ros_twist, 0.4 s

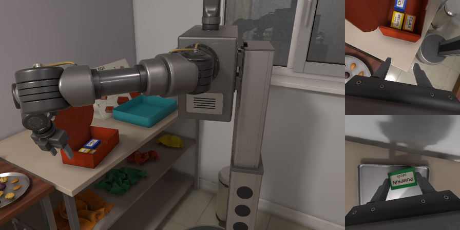R 329 -838 32, 3 -32 -95, -99 -10 1, 68. L 549 249 130, -2 -41 -91, -100 6 -1, 60. Base. Camera -32 982 649, 20 -89 -40, -98 -22 -1

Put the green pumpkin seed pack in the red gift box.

right_twist: {linear: {x: 0.060, y: 0.153, z: 0.122}, angular: {x: 0.00, y: -0.01, z: 0.48}}
right_gripper: {position: 0.067}
left_twist: {linear: {x: 0.000, y: 0.000, z: 0.000}, angular: {x: 0.00, y: 0.00, z: 0.00}}
left_gripper: {position: 0.060}
cmd_vel: {linear: {x: 0.000, y: 0.000}, angular: {z: 0.000}}
